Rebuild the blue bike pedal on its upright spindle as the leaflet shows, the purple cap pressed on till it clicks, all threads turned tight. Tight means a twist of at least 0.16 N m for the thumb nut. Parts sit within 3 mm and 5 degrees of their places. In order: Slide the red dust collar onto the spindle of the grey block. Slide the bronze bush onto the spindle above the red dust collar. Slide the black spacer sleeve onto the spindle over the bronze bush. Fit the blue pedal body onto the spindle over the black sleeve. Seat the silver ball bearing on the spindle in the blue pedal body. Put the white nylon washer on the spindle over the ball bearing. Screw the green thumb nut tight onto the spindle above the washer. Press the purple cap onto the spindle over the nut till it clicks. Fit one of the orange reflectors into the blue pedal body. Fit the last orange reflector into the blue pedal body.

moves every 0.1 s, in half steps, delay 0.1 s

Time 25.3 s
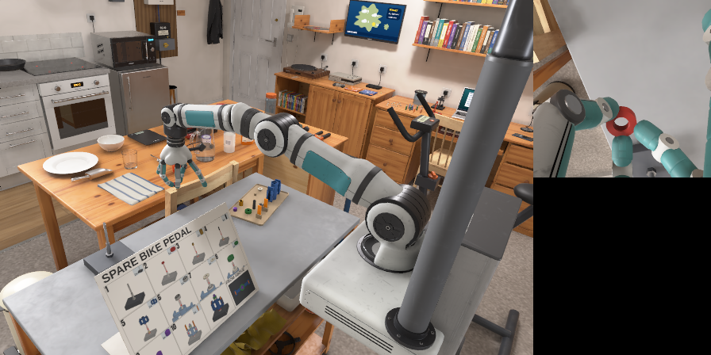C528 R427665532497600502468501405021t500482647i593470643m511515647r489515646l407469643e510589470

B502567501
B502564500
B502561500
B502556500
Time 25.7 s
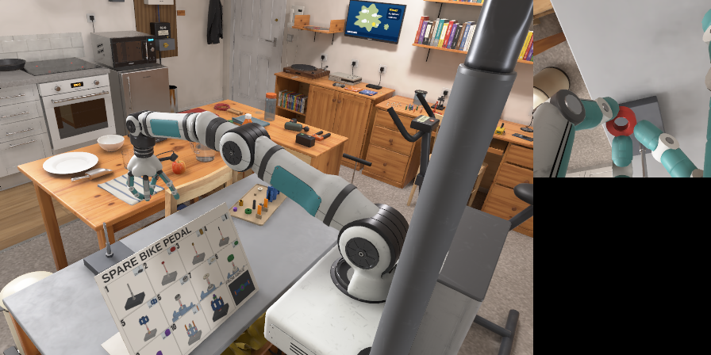C528 R407665510497600502468501405021t500482647i593470643m511515647r489515646l407469643e491589447

B502551500
B502544500
B501538501
Rt500506497r503497499 B501531501
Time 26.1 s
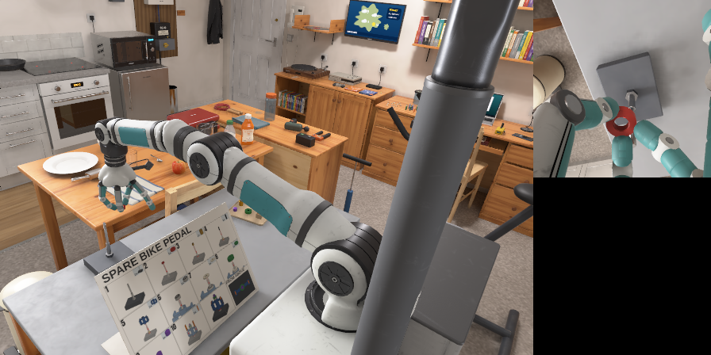C528 R393665493497600503468502405021t500482647i593470643m511515647r489515646l407469643e476589431

B501524500
B501516500
B500508500
Rt500505498i501500499m497497498r503496498l499500499
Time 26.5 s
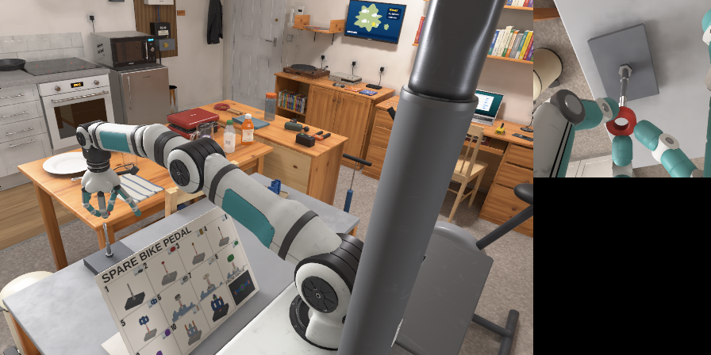C528 R385665484497600503468502405021t500482647i593470643m511515647r489516647l407469643e469589422

Rt500504498i503499498r502497498l497499498
Ri504499497l496499497
Ri504499497l496499498
Ri503499498l497499498
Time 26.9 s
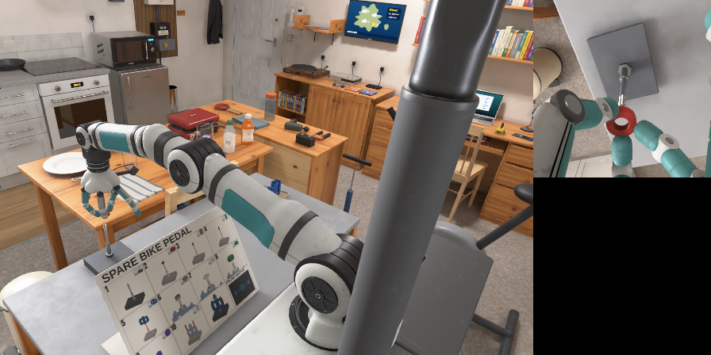C528 R386665484497600502468501405022t500482647i595469642m511515647r488516647l405469642e469589422

hold
hold
R504502498
R498520498502500500500
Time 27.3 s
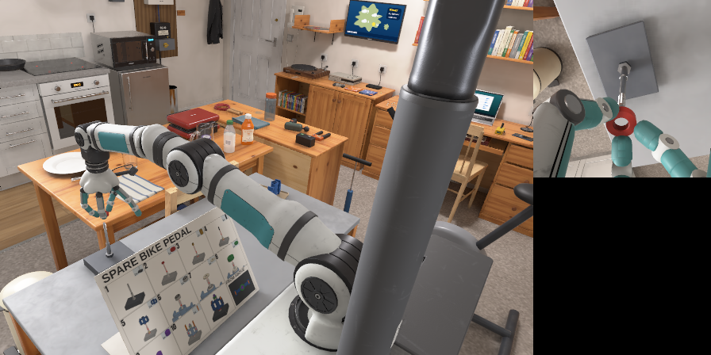C528 R385665484497600502468501405022t500482647i598468640m511515647r488516647l402468640e468589422

R494540495502500498500
R496556498
R500560500
R504562500
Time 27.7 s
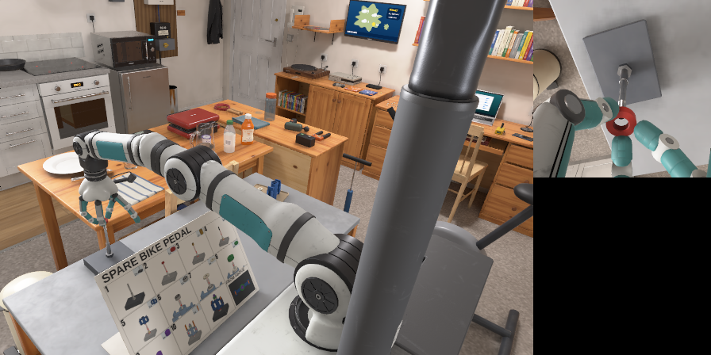C528 R384673483498600503468503405022t500482647i598468640m511515647r488516647l402468640e467595422

R504560498
R504558498
R504554500
R504538500
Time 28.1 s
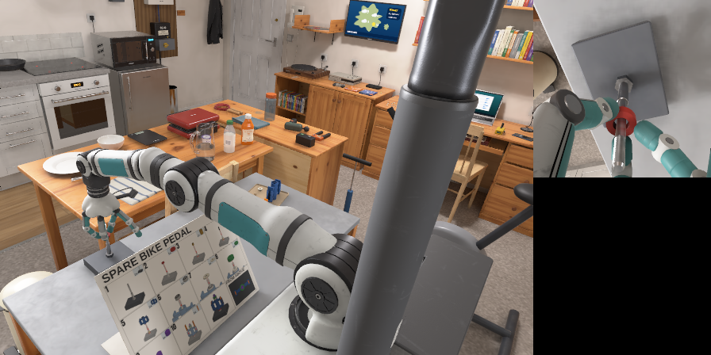C528 R384685483498600503468503405022t500482647i599468640m511515647r488516647l402468640e466602422

R504522500
R504524498
R506536499
R504530498
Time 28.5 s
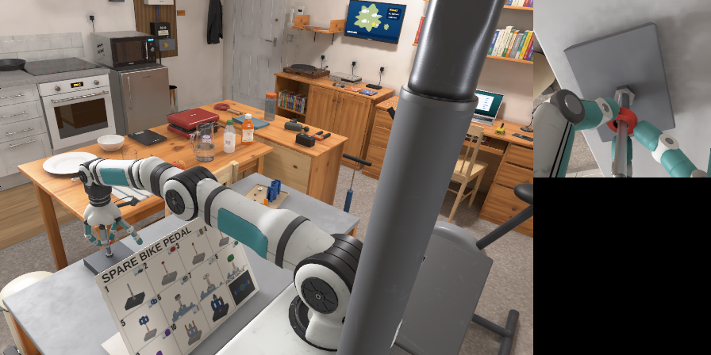C528 R384693483498600503468503405021t500482647i599468640m511515646r489515646l402468640e465607423

Rt500505498m497496498r503497499
Rt500506497i499500501l501501501
Ri498501502r503496498l502501502
Rt500505498i499500501r502497499l501500501
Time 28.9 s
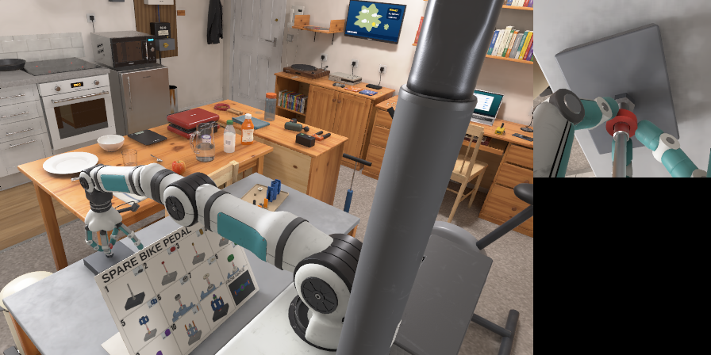C528 R384698483498600503468503405022t500481647i598468640m512515647r489516647l402468640e465611423

Rm497497498l499500500
Rt500502499i501500499m499498499r501498499l499500499
Rt500500499m500499500r500500499
Rm500501500r500501500
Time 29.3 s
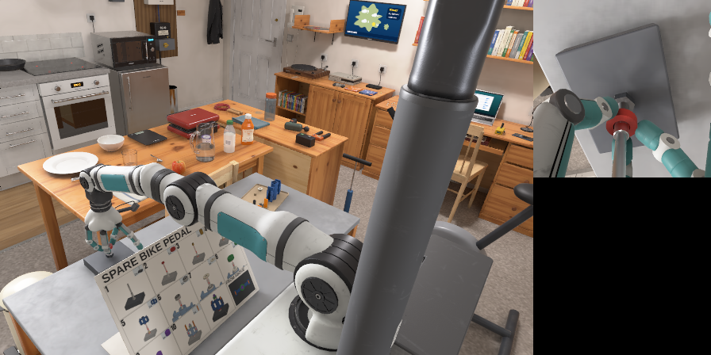C528 R384698483498600503468503405023t500481647i597468641m512515647r489516647l402468641e465610423

Rt500499500m500501500r499501500
Rr499501500
Rt500499500m501501500r499501500
Rt500495500m503504500r497504500
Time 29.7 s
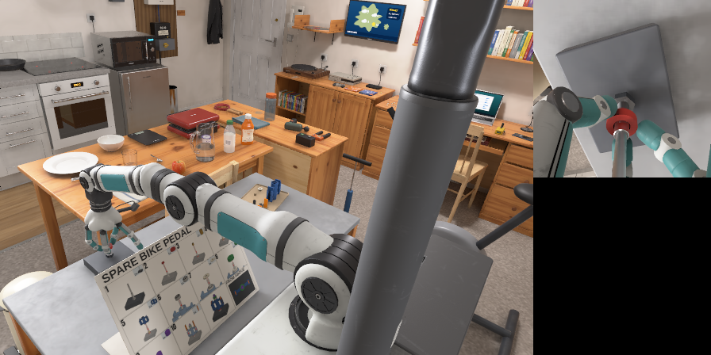C528 R384698483498600503468503405025t500479647i598468640m513516647r488517647l402468640e465610423

Ri507497495r498503500l493497495
Ri510497493m501503500l491497494
Ri511496492r499501500l491497493
Ri508497494l492497494
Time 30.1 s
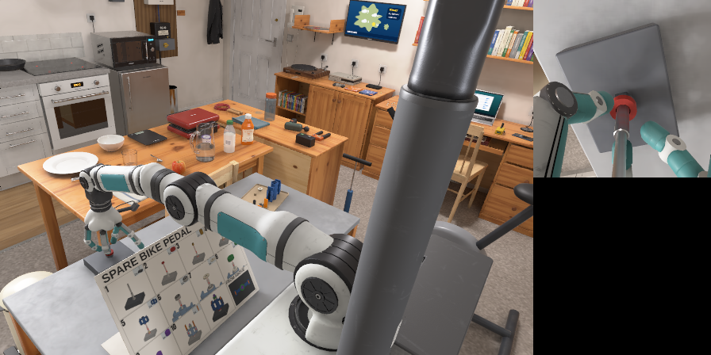C528 R384698483498600503468503405033t500475647i604466636m515520647r486520647l397466637e465610423

Ri505498496l494498495
hold
Ri501500499l499500499
Ri501500499l497499497
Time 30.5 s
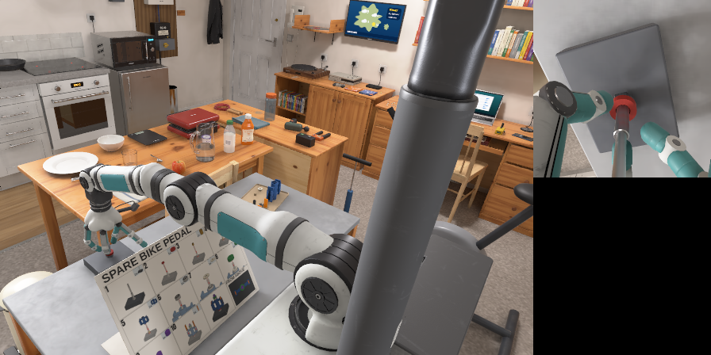C528 R384698483498600503468503405034t500475647i612463630m514520647r485520647l389464631e465610423

R504492498t500505499m497496499r502497500l497499497
R506482499t500504498m498497498r501498499
R506462499t500511495i497501503m494491496r506492496l500500499
R504440500t500502500i500500499m499498500r501498500l498499498
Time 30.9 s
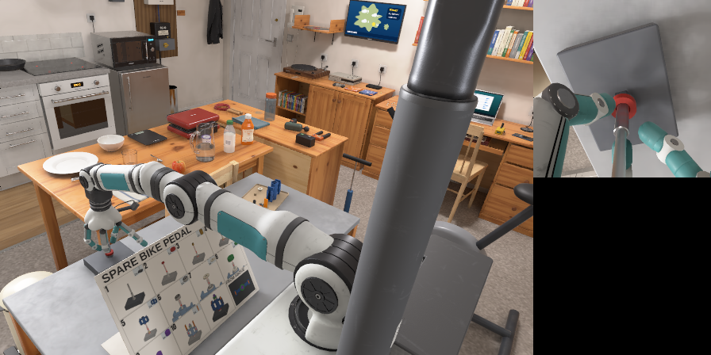C528 R384697483498600503468503405030t500477647i612463629m513518647r486519647l390464631e465609423

R504426500t500501499i499500500m499499499r501498499
R504420498t500508496i498501502m495494496r505493496l499500499
R504422498t500497501i503499497m501502501r499502501l497499497
R504430498t500502499i503499497m498498499r502498499l499500499
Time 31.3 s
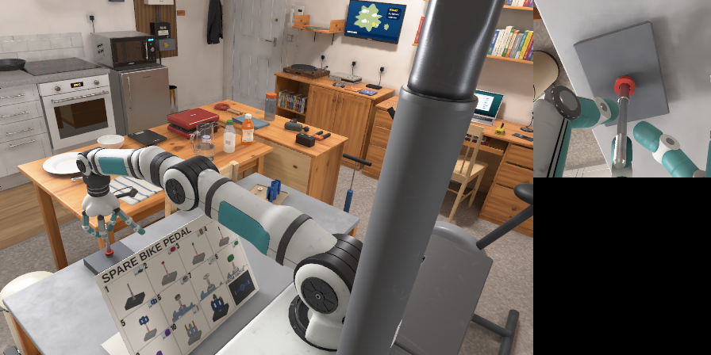C528 R384682483498600503468503405018t500484643i609465633m510513644r490514644l390464632e466599422

R513442506500498500500t500507497i499500500m496494497r504495497l501500501
R528456517500494500500t500511494i495501504m494492495r506492495l504501503
R549464534500490500500t500507497i495502504m496494497r504494497l506502505
R567470548498486498500t500489506i509497492m505508505r495507505l495499495
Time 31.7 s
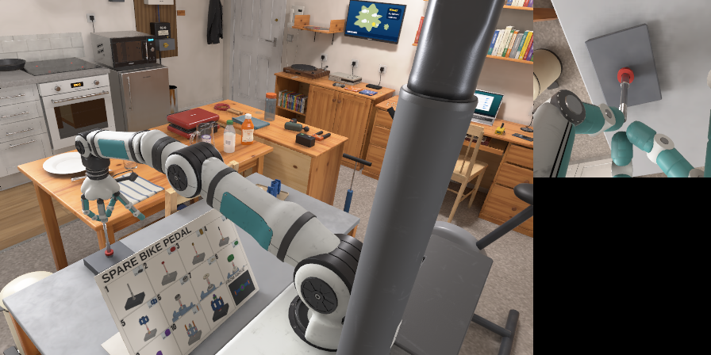C528 R386670485498600504470503405005t500491640i605466636m506508642r493509642l393465634e468590422

R578474557498484498500l493498494
R584482560500482500500i510497491l496499497
R586488562500480500500i503499497l496499496
R586494562498480498500t500499501l497499497
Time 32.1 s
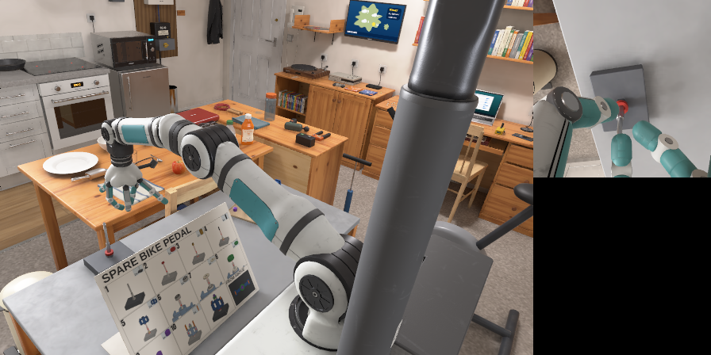C528 R399665495499600503479502402020t500482645i611464631m510514646r489514646l391465633e476581427

R584504560498480498500
R582512560500480498500
R580522557500480498500
R578534555498480500500
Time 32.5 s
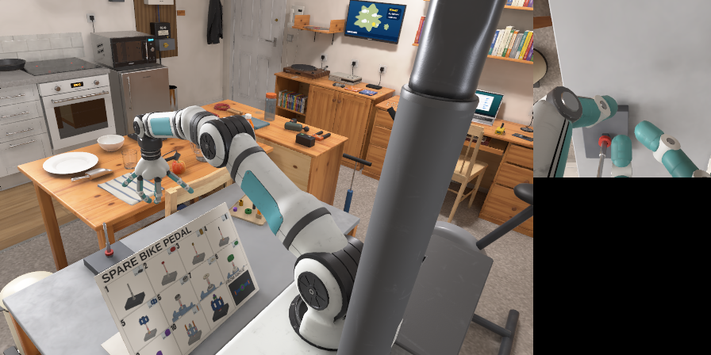C528 R419666510499600502496502400024t500480647i612463629m511516646r488516646l388464630e484579433

R571548552498480500500
R561564545500482498500
R549576534500484498500
R534582522500484500500
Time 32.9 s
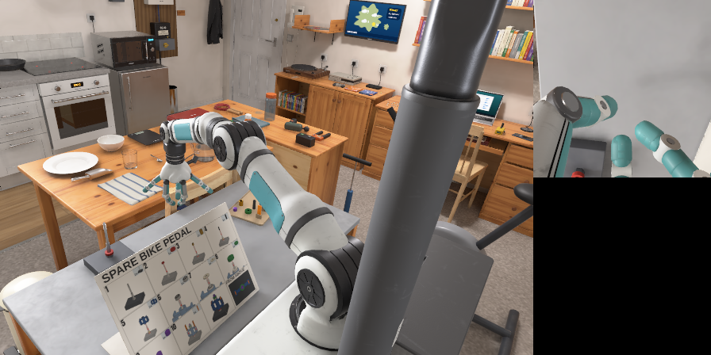C528 R434676521500600500511500401024t500480647i612463629m511516646r488516646l387464629e489585440

R519572512500488500500
R507552505500492500500
R504528500
R502510498502498500500
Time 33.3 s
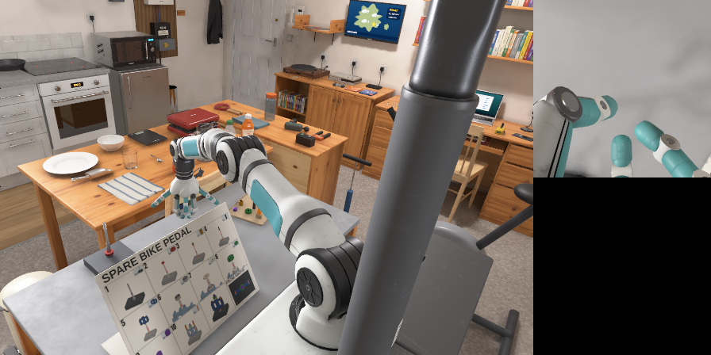C528 R438692525500600499520499402024t500480647i612463629m511516646r488516646l387464629e490595444

hold
hold
hold
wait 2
R500496496
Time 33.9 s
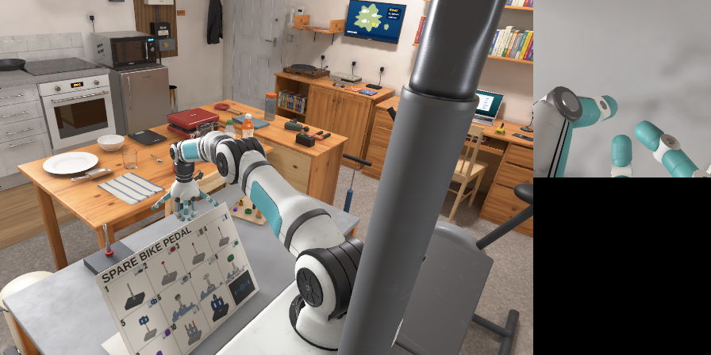C528 R438693525500600500521500402024t500480647i612463629m511516646r488516646l387464629e490596444

hold
hold
hold
B500497500
B500489500
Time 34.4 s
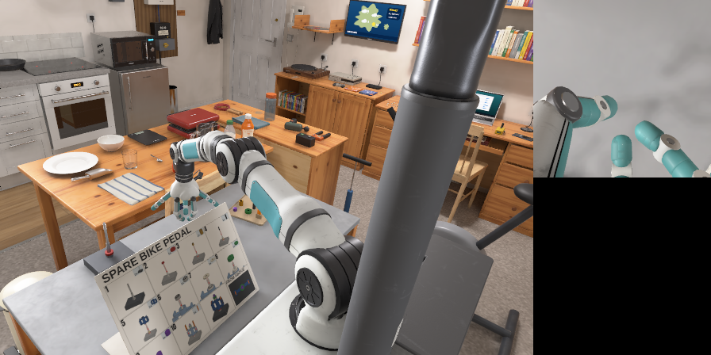C528 R438693525500600500521500402024t500480647i612463629m511516646r488516646l387464629e490595444

B500477500
B499465500
B499455500
B499447500
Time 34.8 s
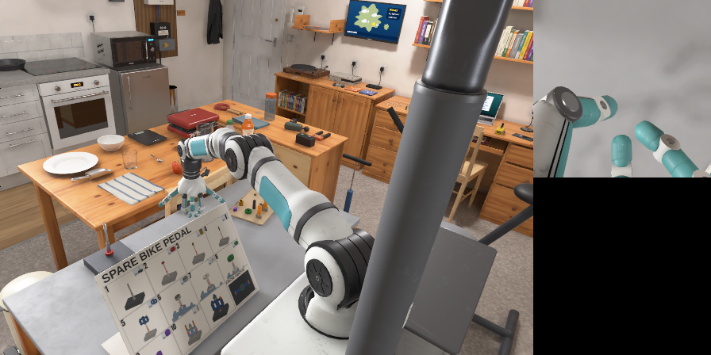C528 R445693533500600500521500402024t500480647i612463629m511516646r488516646l387464629e496595451

B500440500
B500436500
B499435501
B499436500
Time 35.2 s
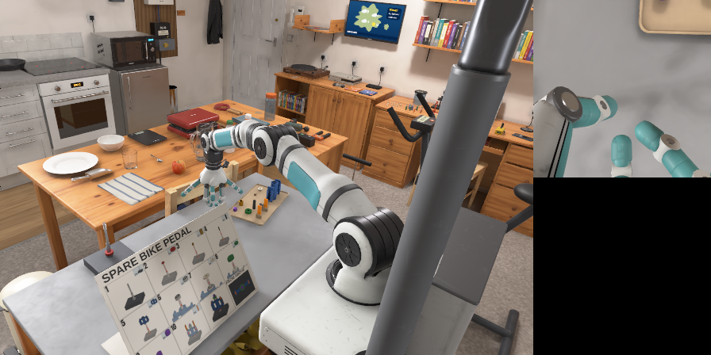C528 R462693554500600500521500402024t500480647i612463629m511516646r488516646l387464629e512595470

B499438500
B499444500
B499451500
B500460500
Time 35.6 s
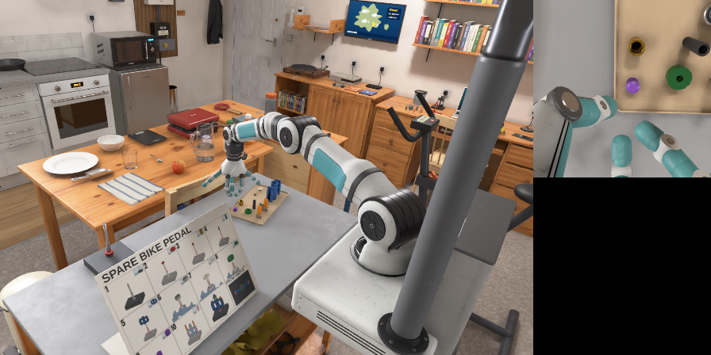C528 R477693572500600500521500402024t500480647i612463629m511516646r488516646l387464629e528595490

B500471500
B500483500
hold
hold
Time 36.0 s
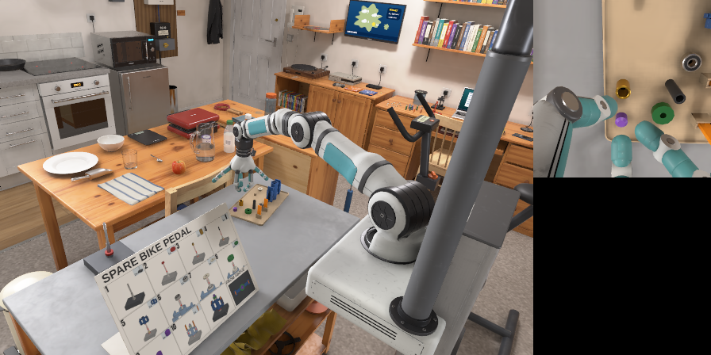C528 R485693582500600500521500402024t500480647i612463629m511516646r488516646l387464629e537595501

hold
hold
hold
hold
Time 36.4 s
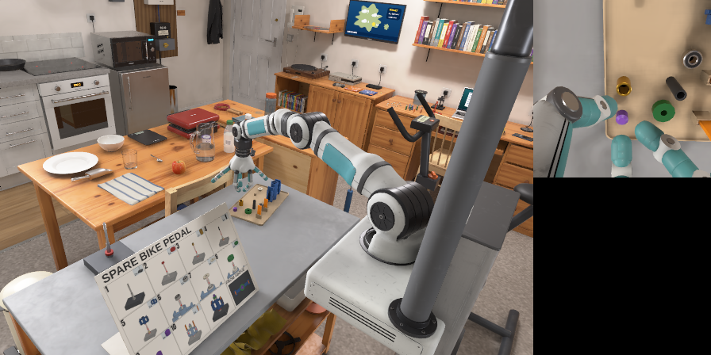C528 R485693582500600500521500402024t500480647i612463629m511516646r488516646l387464629e537595501

hold
hold
R502512498
R504524498
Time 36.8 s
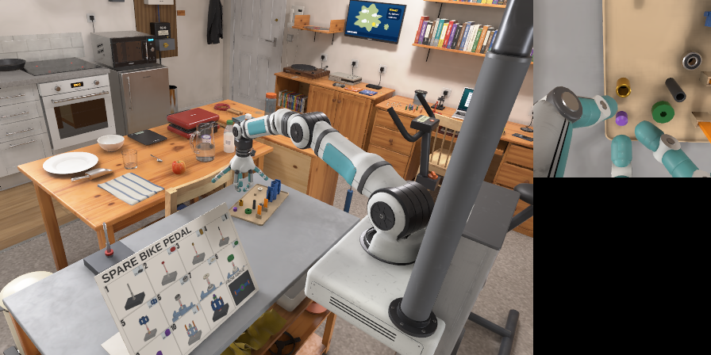C528 R485693582500600500521500402024t500480647i612463629m511516646r488516646l387464629e537595501

R504532498
R502528498
R502516498
hold
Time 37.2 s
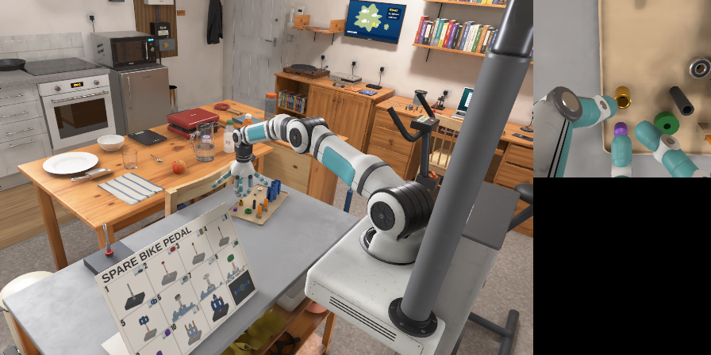C528 R485700582500600500521500402024t500480647i612463629m511516646r488516646l387464629e537599502

R502498498
hold
R502500498
R502510498
R502522496
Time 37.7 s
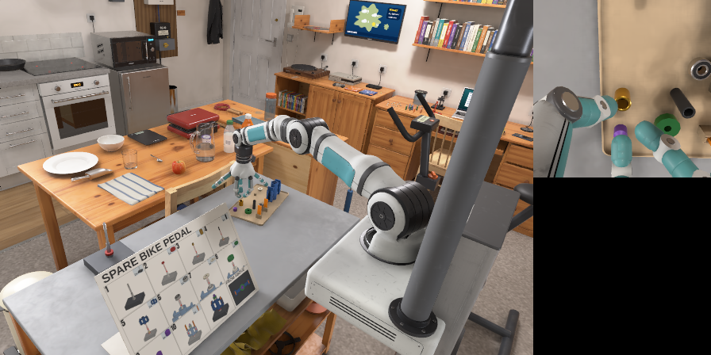C528 R485701582500600500521500402024t500480647i612463629m511516646r488516646l387464629e537600502

R502530496
R502532498
R502530498
R502524498
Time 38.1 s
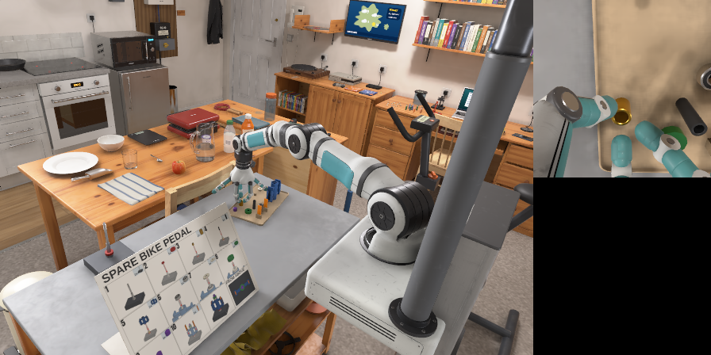C528 R486707582500600500521500402024t500480647i612463629m511516646r488516646l387464629e536604502

R500512498
hold
hold
R502498498
Rt500502500m499499500r501499500
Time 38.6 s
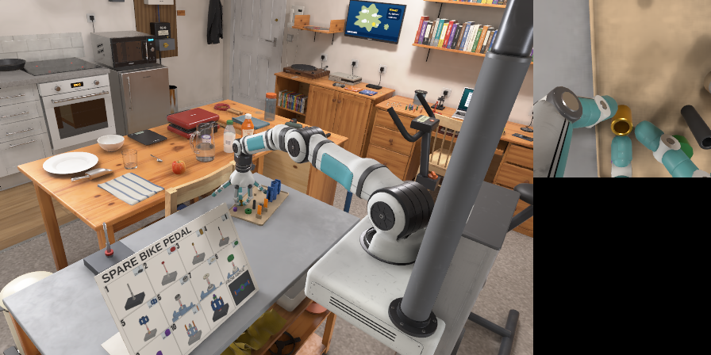C528 R485710582500600500521500402024t500480647i612463629m511516646r488516646l387464629e536607502

Rt500505500m497496500r503497500
Rt500505500r503496500
Rt500505500m497496500r503496500
Rt500506500m497496500r503496500
Rt500502499m499498499r501499499
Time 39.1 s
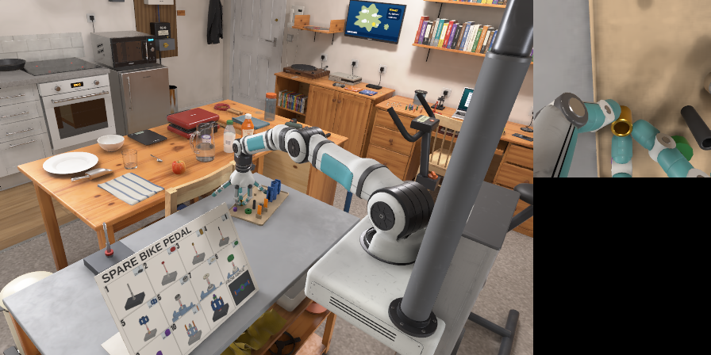C528 R485710582500600500521500402016t500484647i612463629m509513647r490513647l387464629e536608502

Rt500505496i497501503m497496497r503496497l503501503
Rt500506495i494502505m497495496r503495496l506502505
Rt500507496i494502505m496495497r504495497
R502490498t500507497i494502505l506502505
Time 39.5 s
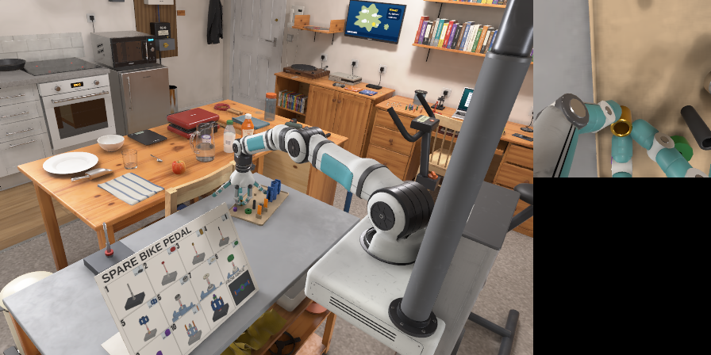C528 R485710582500600500521500402014t500485647i610464632m508512647r491512647l390464632e536608502

R502484498i494502505l506502505
R502478498i494502505l506502505
R498474496i494502504l506502504
R485462486500504500500i498501502l503501502
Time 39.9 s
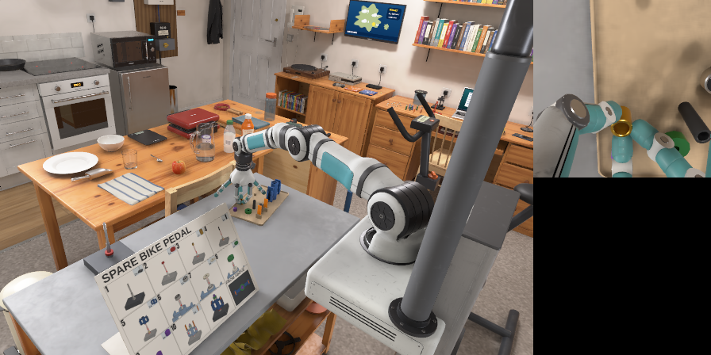C528 R486708582500600500521500402014t500486647i603467638m508512647r491513647l397467638e536605502

R471454475500510500500
R450444460500516500500i498501501r503494497l503501502
R437440451500518500500i499500500
R430438446500520500500
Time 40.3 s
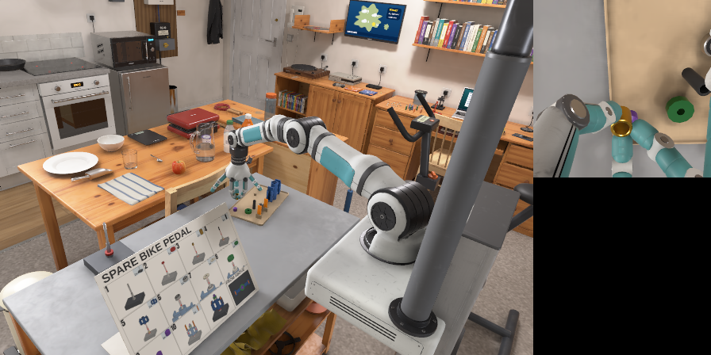C528 R479699577500600500515500401014t500486647i600468640m508512647r491513647l401468640e534598499

R430440444500522502500i498501501r504495497
R430442444500522502500i496501502
R430444444500524502500
R428446443500524500500i496501502
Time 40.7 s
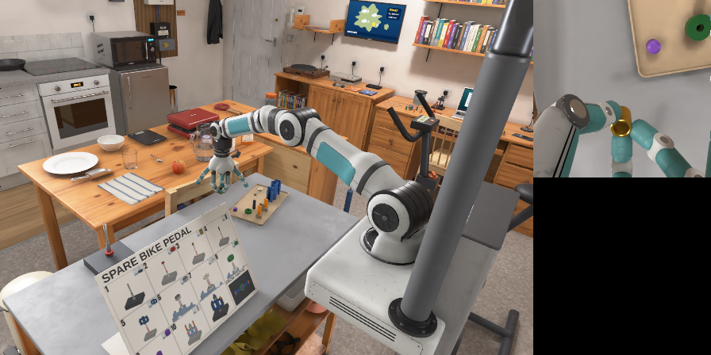C528 R465688567499600501501501400014t500486647i598468641m508512647r491512647l403469642e528590492

R428444445500522500500
R428446443500522502500
R430448444500522502500
R432450446500520502500
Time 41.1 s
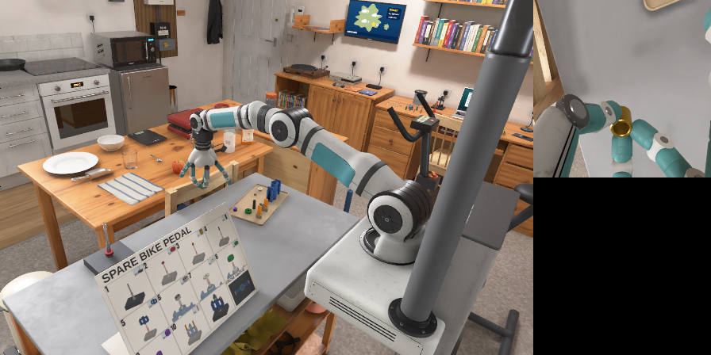C528 R447675554499600501481501402014t500486647i594469643m508512647r491513647l403469642e521588485

R437454451500516502500
R452462460498512500500
R471476475498508500500
R489488489
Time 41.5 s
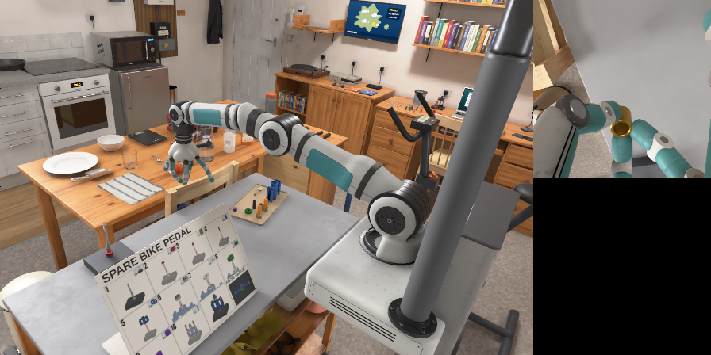C528 R434666544499600502470501405014t500486647i594469643m508512647r491513647l403469642e515594480

hold
hold
hold
hold
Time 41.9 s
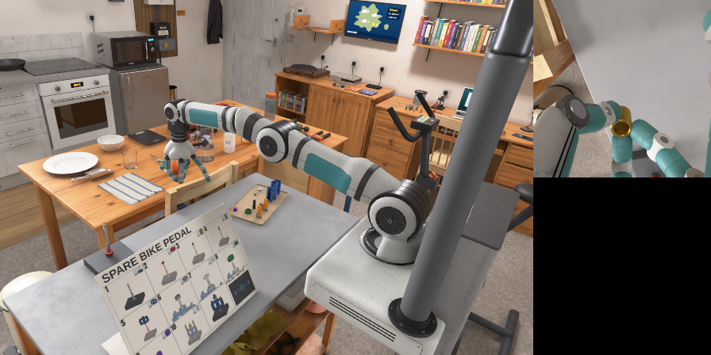C528 R431664542499600501468501405014t500486647i594469643m508512647r491513647l403469642e514596480

hold
R506500499
R508500501
hold
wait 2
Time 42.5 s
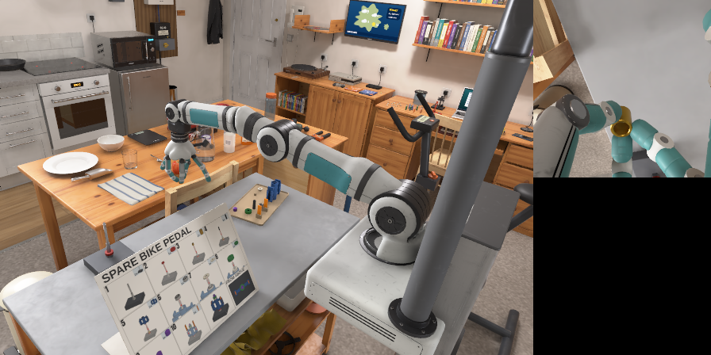C528 R432664542499600501468500405014t500486647i594469643m508512647r491513647l403469642e514596480

B500503500
B500511500
B500522500
B500534500
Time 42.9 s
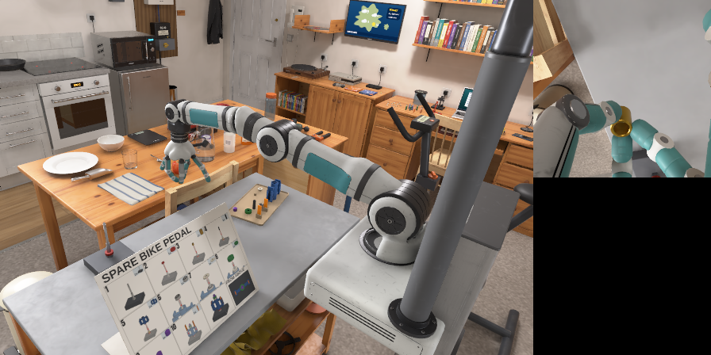C528 R431664541499600501468500405014t500486647i594469643m508512647r491513647l403469642e513596479

B501544500
B501552500
B500558500
B500563500
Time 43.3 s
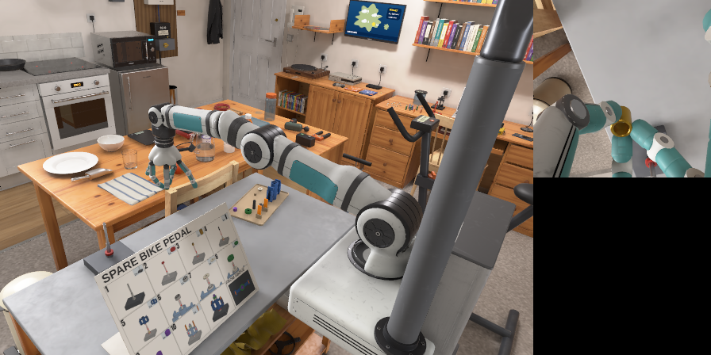C528 R422664530499600501468500405014t500486647i594469643m508512647r491513647l403469642e502596465

B501565500
B501564500
B500561500
B500556500
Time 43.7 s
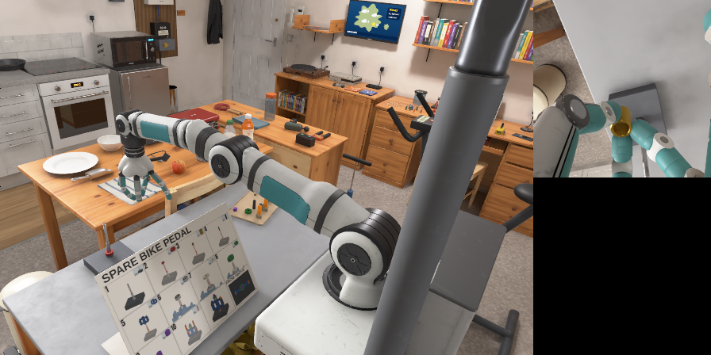C528 R402664506499600501468501405014t500486647i594469643m508512647r491513647l403469642e484596444

B500550500
B500541500
B500531500
B500520501
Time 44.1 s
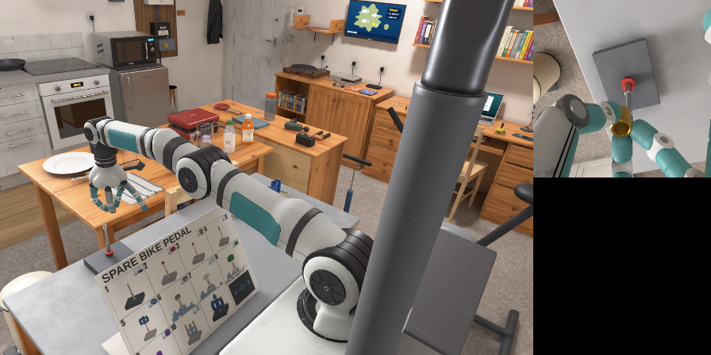C528 R388664488499600501468501405014t500486647i594469643m508512647r491513647l403469642e471596427

B500509501
hold
hold
hold
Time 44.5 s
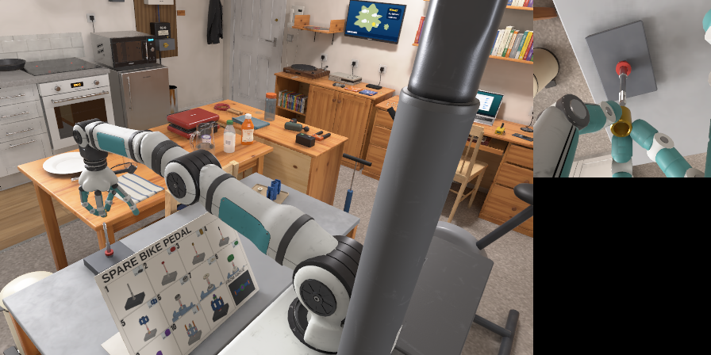C528 R385664484499600501468501405014t500486647i594469643m508512647r491513647l403469642e468596422

hold
hold
hold
hold
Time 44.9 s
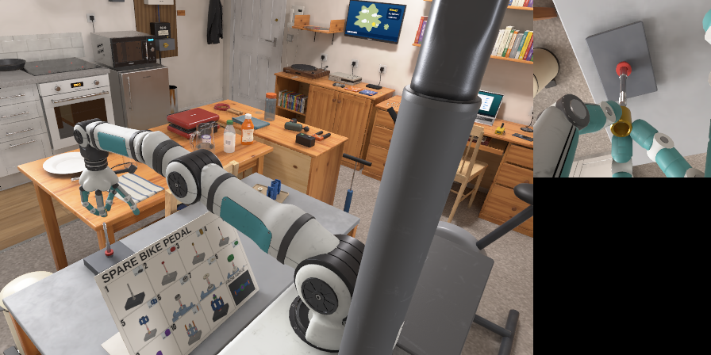C528 R385664484499600501468500405014t500486647i594469643m508512647r491513647l403469642e467596422

hold
R502516496
R499532494502500502500
R501534494
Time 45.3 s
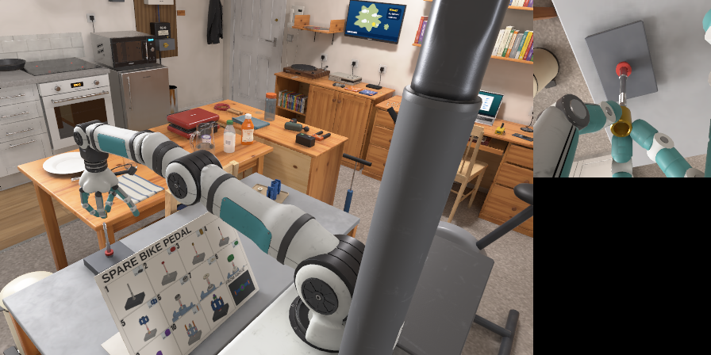C528 R384667484499600501468500405014t500486647i594469643m508512647r491513647l403469642e467597422

R502524498
R504532498
R504542498
R504548500
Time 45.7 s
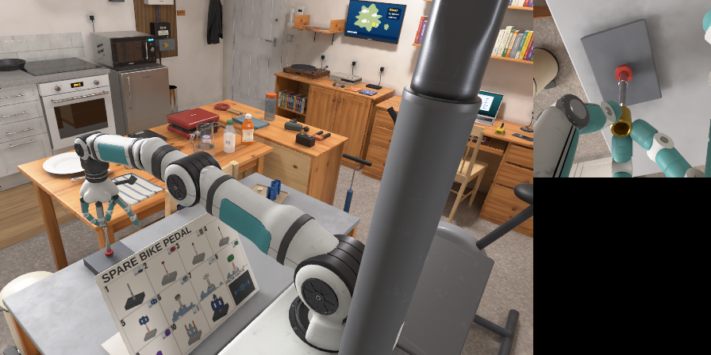C528 R384675483498600502468501405014t500486647i593469643m508512647r491513647l403469642e467597422

R504548500
R504548498
R504542498
R504530498t500506498m496494497r503494497
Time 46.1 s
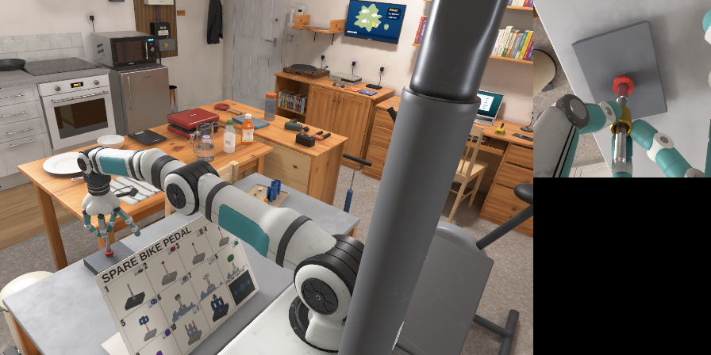C528 R384686483498600501468501405014t500486647i593469643m508512647r491513647l403469642e466603423

R504518500
R504512500
R506512499
R506520499t500506497m497496498r503496498
